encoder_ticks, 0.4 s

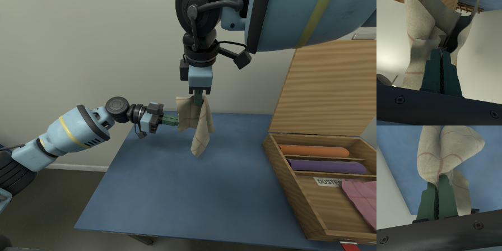R joints 155 8 -106 83 -67 81 158, 532 7 259, 26 0 -97, -97 -4 -26, 3. L joints 91 44 -62 95 137 -49 -67, 541 64 161, 1 -98 -19, 100 1 -1, 2. Torso joints 380. Base. Head 5 42. Camera 207 7 449, 74 6 -67, 9 -100 0
3815,2143,845,2993,1283,2967,3844,3,3085,2547,1341,3131,3610,1493,1287,2,380,0,0,2048,2104,2525

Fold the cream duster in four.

3812,2140,844,2995,1281,2963,3848,5,3134,2588,1339,3137,3591,1441,1341,0,380,0,0,2048,2103,2525
